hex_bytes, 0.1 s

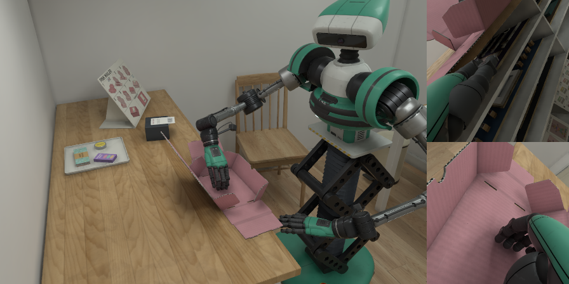R 9 738 1070, 0 100 0, 34 0 -94, 68, tips 15 7 125, 21 90 125, 4 89 125, -12 93 122, -27 91 108. L 280 834 849, -33 93 16, 82 37 -43, 29, tips 55 -104 74, 27 -143 97, 5 -153 102, -18 -145 97, -39 -123 85. Base. Camera 1605, -1 47 88, 100 2 0

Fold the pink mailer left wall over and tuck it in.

8008008008008008003AB8008008008008008008008008008008008008008008007B47A67F0800800800B1F800800800800800800800800800800800800800800800800800800
